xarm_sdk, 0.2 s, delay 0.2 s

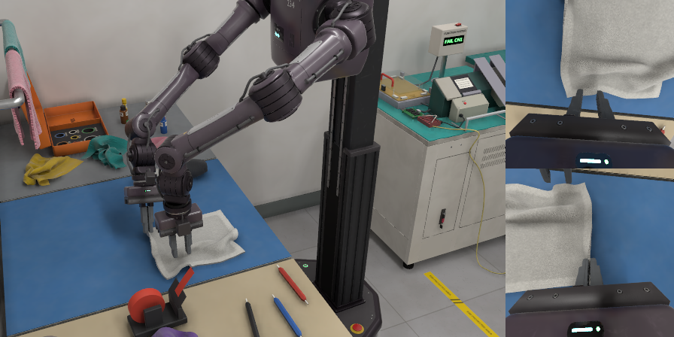R 586 55 813, 15 47 -87, 99 0 17, 2. L 539 216 837, 0 0 -100, -100 0 0, 25. Base. Camera 838 1335 1744, -35 -79 -50, -91 41 -1
right.set_servo_cartesian([585.8, 55.2, 813.4, 168.8, -27.6, 95.4])
right.set_gripper_position(19)
left.set_servo_cartesian([538.8, 215.9, 836.8, -179.8, 0.1, -89.9])
left.set_gripper_position(196)
base.move(0.0, 0.0, 0.0)

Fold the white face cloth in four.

right.set_servo_cartesian([585.7, 55.1, 813.4, 169.0, -27.6, 95.4])
right.set_gripper_position(0)
left.set_servo_cartesian([521.0, 215.9, 831.5, -179.9, -0.1, -89.8])
base.move(0.0, -0.1, 0.0)
